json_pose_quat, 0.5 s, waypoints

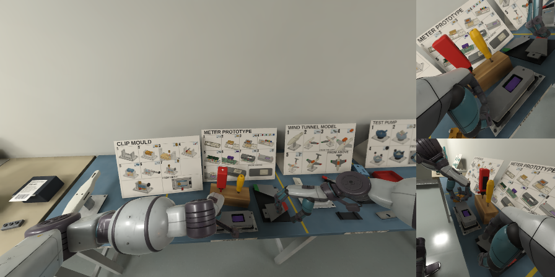R 389 -342 87, -30 30 -91, 71 71 0, 34, tips 21 31 153, 30 85 154, 6 86 154. L 399 -44 60, -4 0 -100, -95 30 4, 0, tips 24 -45 134, 28 -68 135, 9 -54 84. Base. Camera 133 -4 689, 79 -3 -61, -4 -100 0
{"right": {"position": [0.389, -0.342, 0.087], "rotation": [0.200, -0.373, -0.902, -0.084], "gripper": 0.034, "thumb": [0.021, 0.031, 0.153], "index": [0.030, 0.085, 0.154], "middle": [0.006, 0.086, 0.154]}, "left": {"position": [0.399, -0.044, 0.060], "rotation": [0.018, 0.591, -0.806, -0.013], "gripper": 0.000, "thumb": [0.024, -0.045, 0.134], "index": [0.028, -0.068, 0.135], "middle": [0.009, -0.054, 0.084]}, "base": [0.000, 0.000, 0.000]}

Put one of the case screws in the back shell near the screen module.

{"left": {"position": [0.399, -0.043, 0.059], "rotation": [0.036, 0.591, -0.805, -0.033], "thumb": [0.023, -0.049, 0.132], "index": [0.028, -0.064, 0.134], "middle": [0.009, -0.055, 0.083]}}
